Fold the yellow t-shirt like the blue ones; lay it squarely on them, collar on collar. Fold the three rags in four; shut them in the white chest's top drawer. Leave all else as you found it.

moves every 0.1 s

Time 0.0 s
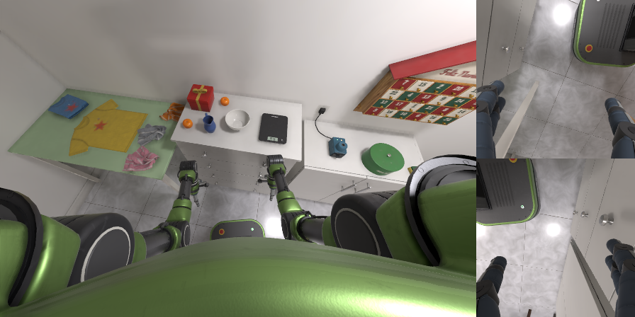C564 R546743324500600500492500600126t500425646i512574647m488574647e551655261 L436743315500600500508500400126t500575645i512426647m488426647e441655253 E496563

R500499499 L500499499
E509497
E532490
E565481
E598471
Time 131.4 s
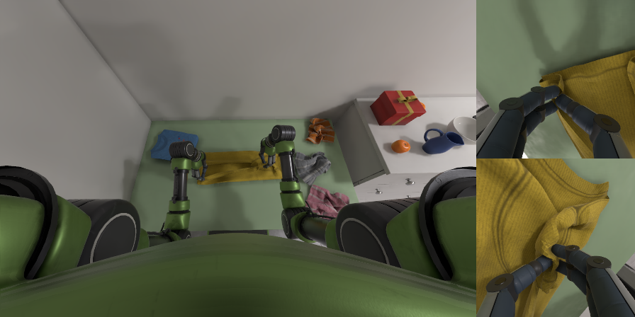C565 R534694337501591459555465424000t500489644i512503646m488503646e551654262 L450697320501592460546536581000t500509645i512496646m488497647e442655243 E500564

R500511503499500500500 L500506502498500500500
R500508502499500500500 L500504501
hold
R501502500
hold
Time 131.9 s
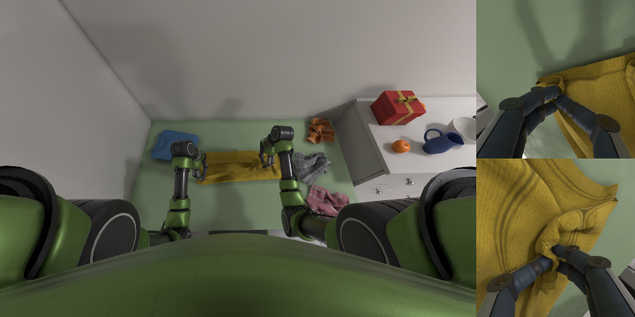C565 R534698338501590457555464425000t500489644i512503646m488503646e551654264 L450699321501591458546537581000t500509645i512496646m488497647e442655245 E500564

hold
hold
hold
hold
R500499499
L500499498
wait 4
R500499497503501500500 L500500500501500501500
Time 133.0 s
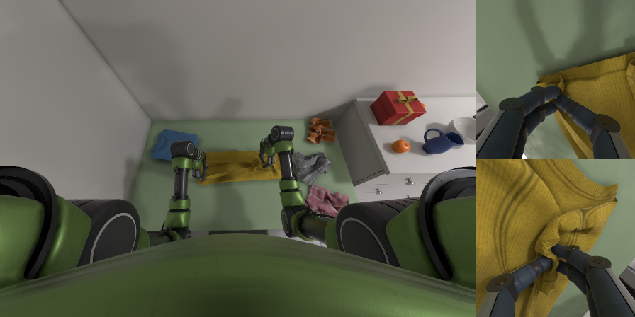C565 R534697338501591458555464425000t500489644i512503646m488503646e551654263 L450699321501591458546537581000t500509645i512496646m488497647e442655245 E500564

R500499496506501500500 L499499501503500501500
R500499494507501500500 L499499501504500500500
R500499494508501499500 L500498501505500500500
R500499494508501499500 L500499501505500500500
R500499495508501499500 L500499502505500500500
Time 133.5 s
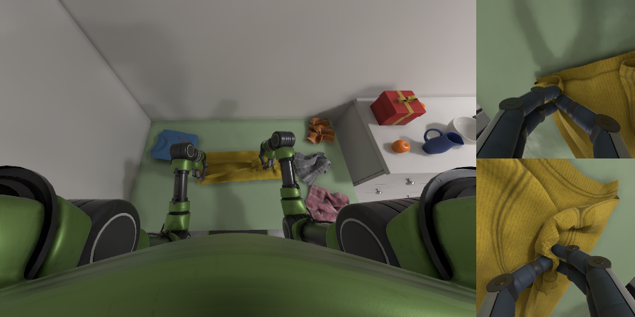C564 R534697336501595468554473420000t500489644i512503646m488503646e552655256 L449699322500593464546532583000t500509645i512496646m488497647e442655243 E500564

R501499495508501500500 L500499502504500500500
R501499495508502500500 L500498502504500500500
R500499495508502500500 L500499501504500500500
R500499495508501500500 L500499501505500500500
R500499494508501500500 L500499501505500500500
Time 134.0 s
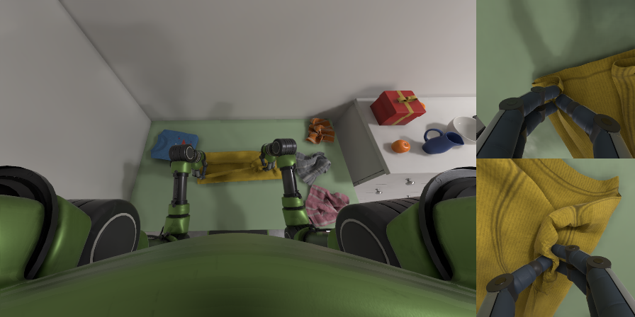C564 R534697335500598480552483416000t500489644i512503646m488503646e553655248 L449698323500595470546526585000t500509645i512496646m488497647e442655240 E500564

R500499495508501500500 L500498501505501500500
R500499496
hold
hold
hold
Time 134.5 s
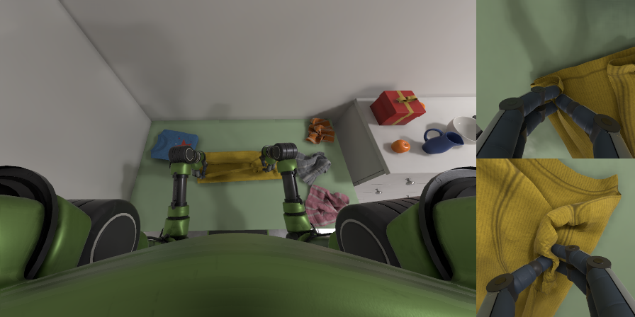C564 R534697334500599486551488415000t500489644i512503646m488503646e553655243 L449698324500596474546523585000t500509645i512496646m488497647e442655239 E500564

Rt500514493i500489494m500489494 Lt500483492i500512494m500514493
R500500500t500504498i500501498m500501498 L500499500t500494496i500501497m500502496
Rt500492501i500515500m500515500 Lt500507500i500489500m500489499
R500500501t500487502i500519501m500519501 L500499501t500512500i500485500m500484499
Rt500485502i500520501m500519501 Lt500514501i500485501m500484500
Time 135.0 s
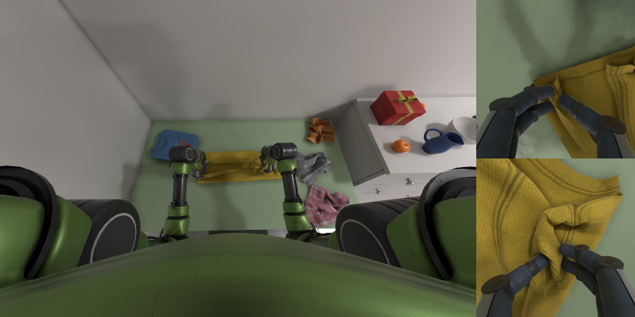C564 R534697334500599486551488415013t500483645i512513646m488514646e553655243 L449698324500596474546523585007t500513644i512489646m488490646e442655239 E500564

R500499501t500492501i500511501m500510501 L500499501t500508501i500492501m500490501
Ri500504500 Lt500502501m500496501
R500499500 L500499500
R500500500t500501500m500499500 L500499500m500501500
R500500501 L500498501
hold
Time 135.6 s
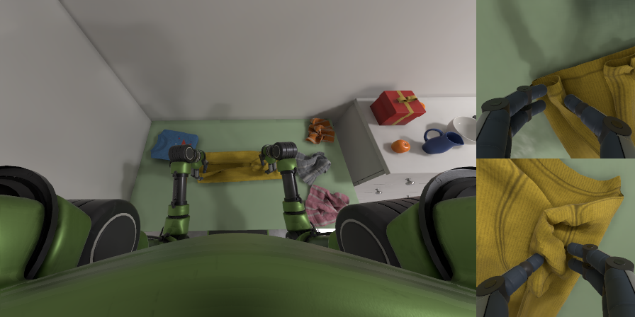C564 R534697335500599486551488415031t500476646i512523647m488523647e553655244 L449698325500596474546523585023t500520646i512480647m488480647e442655240 E500564

L500499501
R500499500
hold
hold
hold
R500500499502500500500 L500499499501500500500
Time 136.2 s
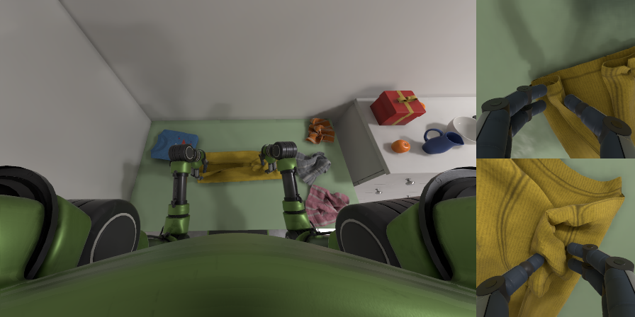C564 R534697336500599486551488415030t500476646i512523647m488523647e553655244 L449698325500596474546523586022t500520646i512480647m488481647e442655240 E500564

R500499499504501500500 L500499499502500500500
R499499498506501500500 L500498499504499500500
R499499498507501500500 L500498499506499500500
R499498498510501500500 L500498499507500500500
R499498498511501500500 L500499499508500500500
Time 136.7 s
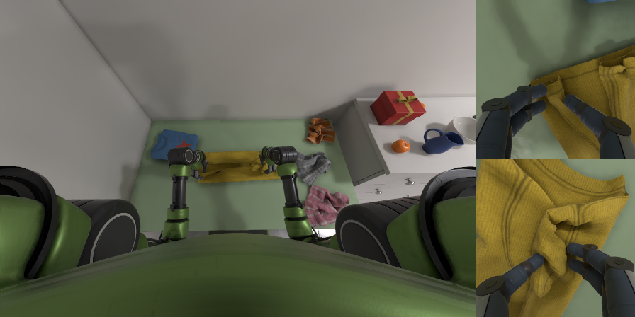C564 R533697335500600497550497413030t500476646i512523647m488523647e554655239 L449697326500598481546517587022t500520646i512480647m488481647e442654237 E500564

R499498498512501500500 L500499500508500500500
R499499498512501500500 L500499500508500500500
R499499498512501500500 L500498501508500500500
R499499498512501500500 L500498501509500500500
R499499498513501500500 L500499501509500500500
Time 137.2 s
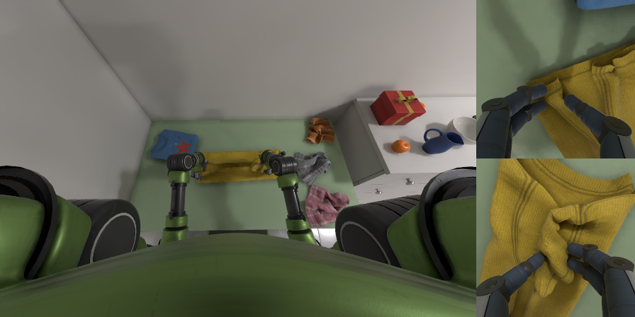C564 R533696336500599515549513414030t500476646i512523647m488523647e556653229 L449697327500600494546506589022t500520646i512480647m488481647e442653230 E500564

R499500498512501500500 L500499502508500500500
R499499500509501500500 L500499502506500500500
R499499503 L500500503
R499500506 L500500503
R499500510 L500501505
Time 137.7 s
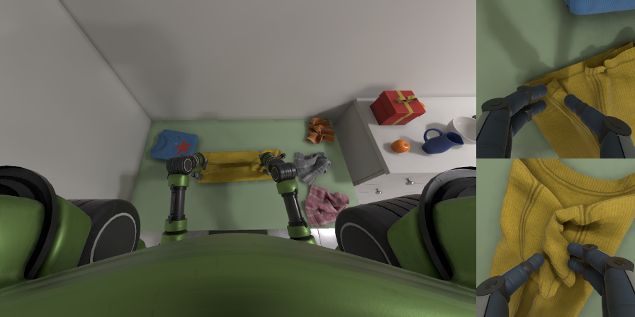C564 R532696337500597524548521415030t500476646i512523647m488523647e557652224 L449697328500600500546500589022t500520646i512480647m488481647e442653227 E500564

R499500513 L500500506
R499500515 L500500506
R498499517 L500500506
R498499518 L500500506
R499499519 L500500507
